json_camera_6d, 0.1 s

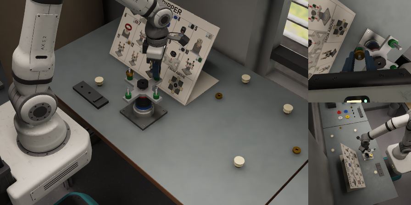R 9 -106 1387, -1 70 71, -20 70 -69, 24. Base. Camera 1068, 0 -70 -71
{"arm": {"position": [0.009, -0.106, 1.387], "rotation": [0.981, 0.144, -0.132, -0.195, 0.696, -0.692], "gripper": 0.024}, "base": [0.000, 0.000, 0.000]}

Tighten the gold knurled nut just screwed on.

{"arm": {"position": [0.009, -0.106, 1.388], "rotation": [0.763, 0.462, -0.452, -0.646, 0.536, -0.544], "gripper": 0.013}, "base": [0.000, 0.000, 0.000]}
